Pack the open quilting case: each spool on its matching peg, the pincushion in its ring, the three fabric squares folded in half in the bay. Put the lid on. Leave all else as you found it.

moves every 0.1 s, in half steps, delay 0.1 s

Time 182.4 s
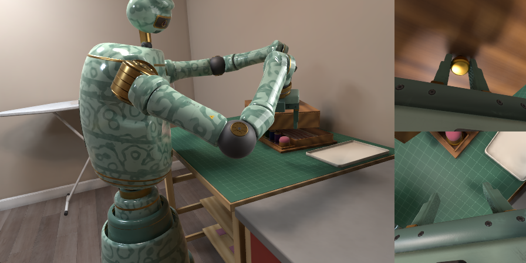C516 R566559471512593535594500466080e520546404 L587553549500600499517500402031e525510585

L516498474501476498500
L515496478501480498500
L512496481500484500500
L511496483500486500500
L508496486500488500500
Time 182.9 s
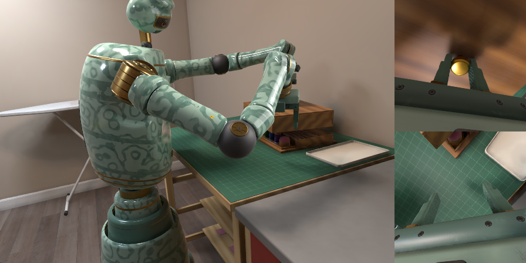C516 R566559471512593535594500466080e520546404 L591553543500600500536500407031e528508577

L506496490500490500500
L505496493500492500500
L502496494501494498500
hold
L498494499
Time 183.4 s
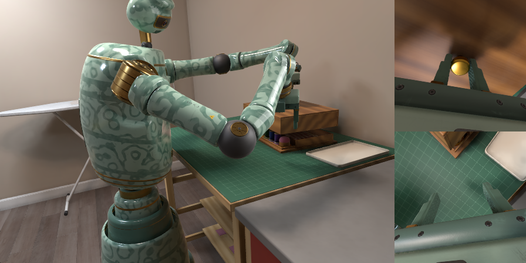C516 R566559471512593535594500466080e520546404 L593553541500600500542500409031e528508574

hold
hold
L498500499
L498504499
L498506499
L498508499
